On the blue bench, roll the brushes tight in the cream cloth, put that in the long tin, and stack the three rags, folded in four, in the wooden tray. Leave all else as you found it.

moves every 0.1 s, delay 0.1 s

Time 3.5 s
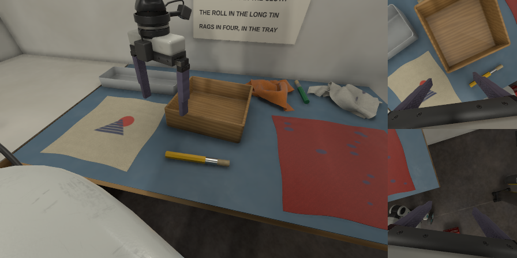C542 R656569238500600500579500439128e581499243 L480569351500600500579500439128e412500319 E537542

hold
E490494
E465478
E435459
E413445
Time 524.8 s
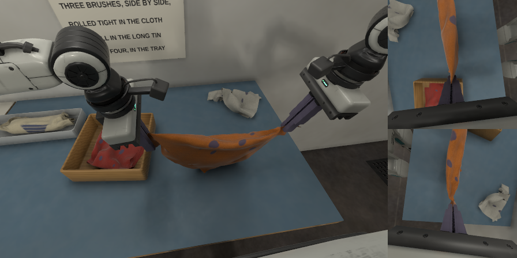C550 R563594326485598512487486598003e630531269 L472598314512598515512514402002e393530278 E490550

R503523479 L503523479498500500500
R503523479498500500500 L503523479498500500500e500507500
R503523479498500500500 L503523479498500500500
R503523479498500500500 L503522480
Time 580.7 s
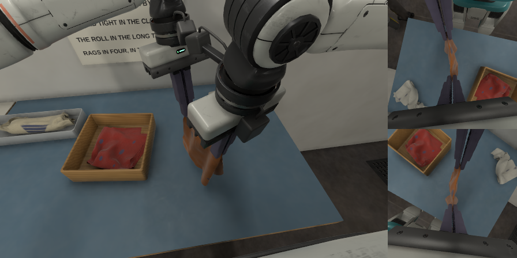C550 R512580302497599516584494554004e587522308 L495580330514599490416506446004e427525292 E490550

R489491522503485498500 L473491512501485498500e475493491
R486493523503486498500 L472493512502485497500e472498490
R482495525504486497500 L469495513503486497500
R477496526506485496500 L466496514504486497500
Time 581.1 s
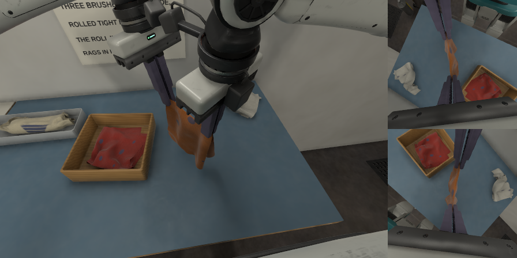C550 R507575312496598519570489571004e582521309 L483575336519598498431512429004e414523288 E490550

R474496528507485497500e476494504 L464496515506485496500
R471496530507485497500e475493503 L462497515507485496500
R469497530508485496500 L461497516508486496500
R467498531509486496500 L460498517508486496500
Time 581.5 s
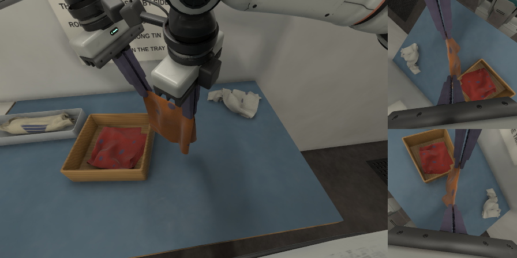C550 R496573324497596526551479583004e572519311 L467573342524596511449522417004e400525282 E490550

R467497532509487497500 L461498517508487496500
R468498532509488497500 L464498518508488497500e477503480
R470499531509489497500 L467499518508489497500e482503484
R470500531509490498500 L468500519507490498500e486505487
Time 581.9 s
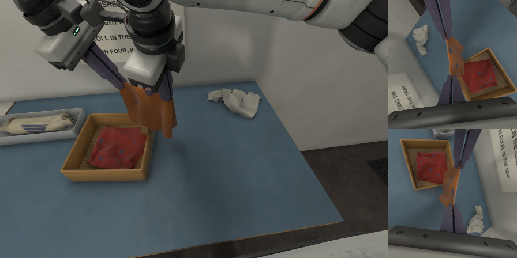C550 R481572338497593537532466588004e558518312 L450572350526592528469535412004e388527273 E490550

R470501532509490498500 L467501520508490499500e487505487
R469502534509489499500 L467503522508489499500e488506487
R468503535509489500500 L467504523509489499500e490505489
R469504535509490500500 L468504523509490499500e491507490
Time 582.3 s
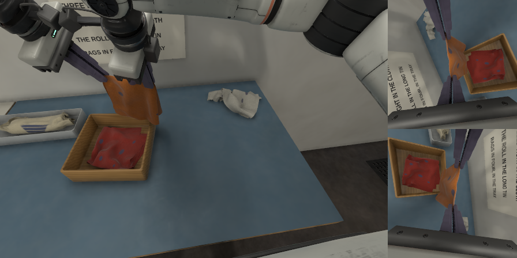C550 R468573353494588548516454587004e547519311 L435573359523588542484546413004e382529267 E490550

R470505534509490500500 L470504522509491499500
R473506531509491500500 L473506521508491499500
R477507528508492501500 L477506520507492500500
R482507522506494501500 L483507517506494500500
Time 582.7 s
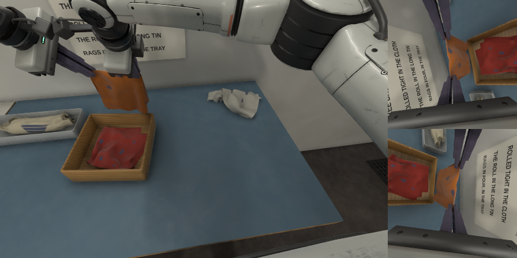C550 R456575368488581557503443582004e536523309 L422575369518581556497557418004e379533264 E490550

R489508517505497501500 L489508513505497500500
R494512512504498501500 L494511510503499500500
R497515509 L498514508502499500500
R500518506501500500500 L501518506502499500500
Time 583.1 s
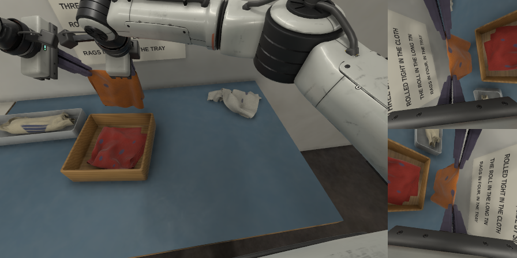C550 R450579376483577562498437577004e532527309 L416579376514577562501563422004e379536264 E490550

R500520504501500500500e500507500 L501520504
R500513502 L500513502
L500504500
hold
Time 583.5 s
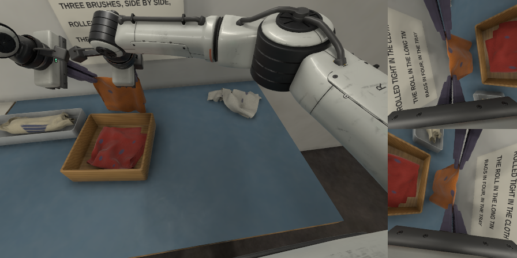C550 R450586378483576563498436577004e532530309 L417586377514576564502564423004e380539265 E490550

hold
hold
hold
hold
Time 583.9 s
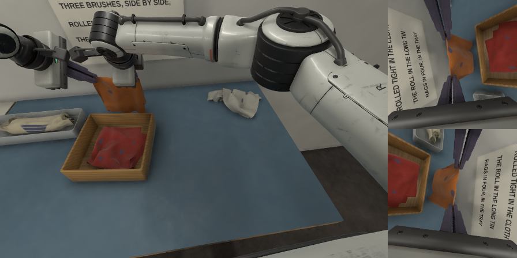C550 R450586378483576563498436577004e532530309 L417586377514576564502564423004e380539265 E490550

hold
hold
hold
R500506499 L500506499
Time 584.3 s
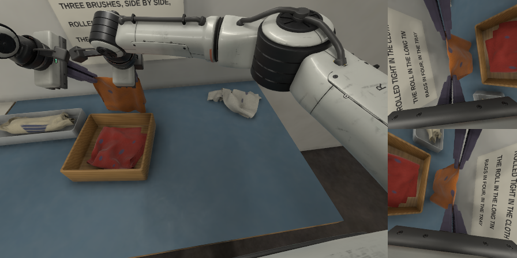C550 R450586378483576563498436577004e532530309 L417586377514576564502564423004e380539265 E490550

R500511497 L500511498
R500512496 L500512496
R500509493 L500510493
R500506486 L501507486e492498489
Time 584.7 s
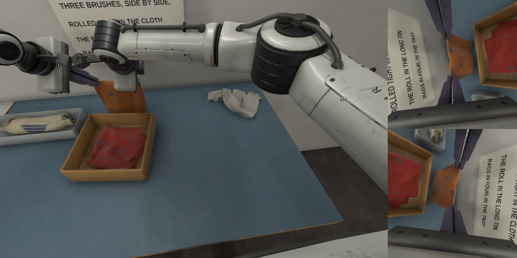C550 R450590377483576563498436577004e532532309 L417590376514576564502564423004e379541264 E490550

R501504479 L501504478
R501503473 L500502472500501500500
R501503470 L501503470
R501504473 L501504474
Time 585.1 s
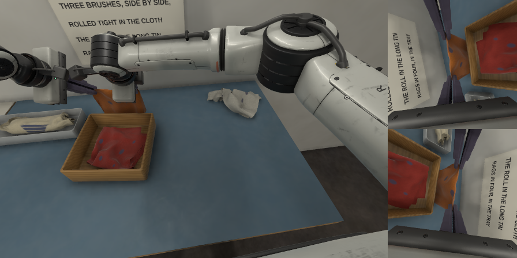C550 R450592368483576563498436576004e535532310 L417592367514576564502564424004e374540257 E490550

R501506478 L501506478
R501507481e500498500 L501507480499500499500
R500507482499500500500e500499500 L501507482
R500507482498500500500e500501500 L500508483499500500500
